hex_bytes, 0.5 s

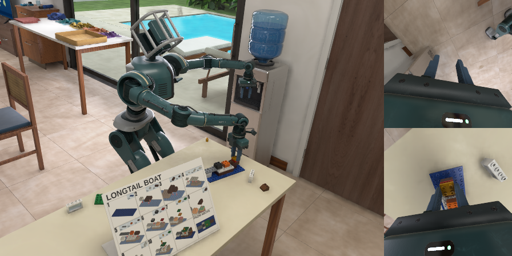R 278 901 1443, 0 100 0, 54 0 -84, 31. L 407 811 2076, 0 100 1, -99 0 -12, 41. Base. Camera 967, 3 46 89, 100 -6 0

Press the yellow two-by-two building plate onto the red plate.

8057FF828800800800E4E8008008008008008009F9800800800
